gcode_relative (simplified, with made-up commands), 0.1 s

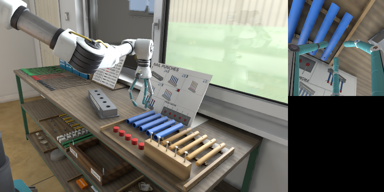R 611 -404 98, -1 0 -100, 12 99 0, 47, tips 0 -30 199, 26 15 199, -26 15 199. Base. Camera -167 -1047 509, 73 59 -34, 64 -77 4

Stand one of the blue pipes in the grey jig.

G91 G1 X1.3 Y0.2 Z-1.3 A0.2 B0.2 C-0.1 S47.7
